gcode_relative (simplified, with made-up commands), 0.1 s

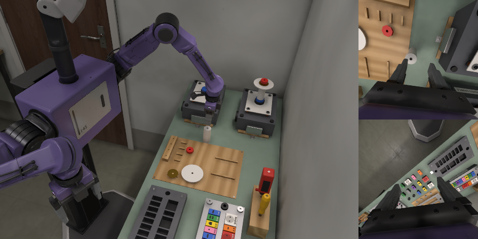R 369 -330 373, 0 0 -100, 29 96 0, 94. L 440 430 132, -3 0 -100, -21 98 0, 54. Base. Camera 814 -606 1092, -35 66 -66, 88 47 1

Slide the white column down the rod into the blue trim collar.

T2 G91 G1 X0.7 Y-0.6 Z0.1
